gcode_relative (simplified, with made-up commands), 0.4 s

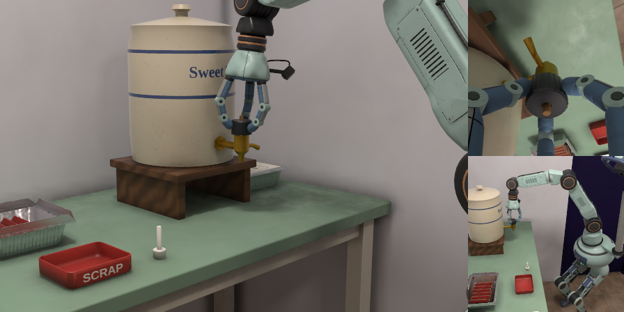R 468 -267 1021, 10 7 -99, -16 98 6, 35, tips 0 -25 146, 23 13 146, -22 13 146. Base. Camera 20 963 1202, 35 -92 -19, -94 -35 0

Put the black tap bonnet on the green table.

G91 G1 X-0.4 Y-0.7 Z0.2 A0.1 B0.1 C25.0 S20.2
